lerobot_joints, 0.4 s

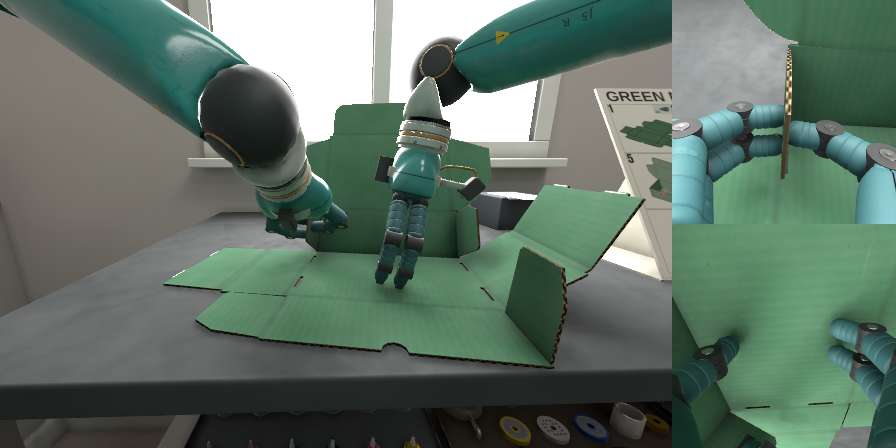R joints 113 49 -86 91 -79 69 68, 530 -33 20, -1 20 -98, -100 5 3, 70, tips 0 -44 144, 12 43 145, -12 43 145. L joints 124 51 -111 120 -151 71 28, 588 84 47, 81 -4 -58, -4 -100 0, 0, tips 0 9 128, 12 -6 130, -12 -7 129. Torso joints 394. Base. Camera 188 8 151, 97 9 -23, 9 -100 0
{"right_j1.pos": 113.1, "right_j2.pos": 48.5, "right_j3.pos": -85.9, "right_j4.pos": 90.7, "right_j5.pos": -78.7, "right_j6.pos": 68.9, "right_j7.pos": 67.6, "right_grip.pos": 56, "right_thumb_x.pos": 0.0, "right_thumb_y.pos": -44.3, "right_thumb_z.pos": 144.5, "right_index_x.pos": 11.5, "right_index_y.pos": 43.1, "right_index_z.pos": 145.1, "right_middle_x.pos": -11.5, "right_middle_y.pos": 42.9, "right_middle_z.pos": 145.2, "left_j1.pos": 123.5, "left_j2.pos": 51.4, "left_j3.pos": -111.3, "left_j4.pos": 120.4, "left_j5.pos": -151.2, "left_j6.pos": 71.2, "left_j7.pos": 28.2, "left_grip.pos": 0, "left_thumb_x.pos": 0.0, "left_thumb_y.pos": 8.6, "left_thumb_z.pos": 127.9, "left_index_x.pos": 11.5, "left_index_y.pos": -6.3, "left_index_z.pos": 130.1, "left_middle_x.pos": -11.5, "left_middle_y.pos": -6.7, "left_middle_z.pos": 128.7, "t1.pos": 393.7, "forward.pos": 0.0, "left.pos": 0.0, "turn_left.pos": 0.0}

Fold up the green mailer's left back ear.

{"right_j1.pos": 112.0, "right_j2.pos": 48.5, "right_j3.pos": -87.0, "right_j4.pos": 92.1, "right_j5.pos": -81.5, "right_j6.pos": 66.3, "right_j7.pos": 69.1, "right_grip.pos": 56, "right_thumb_x.pos": 0.0, "right_thumb_y.pos": -45.1, "right_thumb_z.pos": 144.1, "right_index_x.pos": 11.5, "right_index_y.pos": 42.4, "right_index_z.pos": 148.7, "right_middle_x.pos": -11.5, "right_middle_y.pos": 43.4, "right_middle_z.pos": 146.0, "left_j1.pos": 128.8, "left_j2.pos": 51.8, "left_j3.pos": -109.4, "left_j4.pos": 107.3, "left_j5.pos": -122.7, "left_j6.pos": 57.6, "left_j7.pos": 7.0, "left_grip.pos": 0, "left_thumb_x.pos": 0.0, "left_thumb_y.pos": 4.1, "left_thumb_z.pos": 124.4, "left_index_x.pos": 11.5, "left_index_y.pos": -2.3, "left_index_z.pos": 128.0, "left_middle_x.pos": -11.5, "left_middle_y.pos": -2.7, "left_middle_z.pos": 126.8, "t1.pos": 392.9, "forward.pos": 0.1, "left.pos": 0.0, "turn_left.pos": 0.0}
